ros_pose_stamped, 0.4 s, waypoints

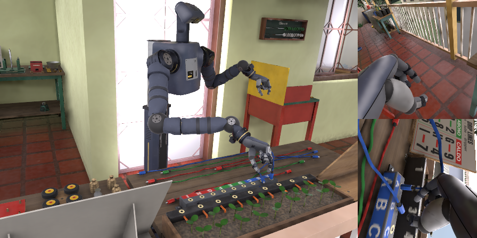R 664 -326 80, 46 -57 -68, 82 57 8, 15, tips 15 25 124, 15 67 125, 6 44 74, -10 40 66, -21 39 59. L 418 414 214, 36 -15 -92, -74 -65 -18, 15, tips 15 -26 124, 15 -67 125, 6 -43 75, -10 -40 66, -21 -39 60. Base. Camera 919 -1349 611, -51 80 -32, 83 55 4
right_pose: {position: {x: 0.6641, y: -0.3261, z: 0.0796}, orientation: {x: 0.440, y: 0.804, z: -0.154, w: 0.370}}
right_gripper: {position: 0.0152}
right_thumb: {thumb_x: 0.0153, thumb_y: 0.0254, thumb_z: 0.1241}
right_index: {index_x: 0.0154, index_y: 0.0674, index_z: 0.1254}
right_middle: {middle_x: 0.0062, middle_y: 0.0437, middle_z: 0.0742}
right_ring: {ring_x: -0.0096, ring_y: 0.0397, ring_z: 0.0661}
right_little: {little_x: -0.0215, little_y: 0.0393, little_z: 0.0592}
left_pose: {position: {x: 0.4182, y: 0.4138, z: 0.2137}, orientation: {x: -0.886, y: 0.419, z: -0.200, w: 0.008}}
left_gripper: {position: 0.0148}
left_thumb: {thumb_x: 0.0146, thumb_y: -0.0256, thumb_z: 0.1242}
left_index: {index_x: 0.0150, index_y: -0.0674, index_z: 0.1250}
left_middle: {middle_x: 0.0061, middle_y: -0.0434, middle_z: 0.0746}
left_ring: {ring_x: -0.0101, ring_y: -0.0401, ring_z: 0.0660}
left_little: {little_x: -0.0215, little_y: -0.0391, little_z: 0.0595}
base: {forward: 0.0000, left: 0.0000, turn_left: 0.000}

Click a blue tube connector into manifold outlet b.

right_pose: {position: {x: 0.6669, y: -0.3317, z: 0.0782}, orientation: {x: 0.443, y: 0.802, z: -0.156, w: 0.369}}
right_gripper: {position: 0.0149}
right_thumb: {thumb_x: 0.0153, thumb_y: 0.0255, thumb_z: 0.1241}
right_index: {index_x: 0.0152, index_y: 0.0676, index_z: 0.1254}
right_middle: {middle_x: 0.0062, middle_y: 0.0437, middle_z: 0.0747}
right_ring: {ring_x: -0.0096, ring_y: 0.0397, ring_z: 0.0663}
right_little: {little_x: -0.0214, little_y: 0.0393, little_z: 0.0593}
left_thumb: {thumb_x: 0.0147, thumb_y: -0.0257, thumb_z: 0.1242}
left_index: {index_x: 0.0146, index_y: -0.0678, index_z: 0.1250}
left_middle: {middle_x: 0.0060, middle_y: -0.0433, middle_z: 0.0746}
left_ring: {ring_x: -0.0102, ring_y: -0.0403, ring_z: 0.0652}
left_little: {little_x: -0.0212, little_y: -0.0391, little_z: 0.0596}
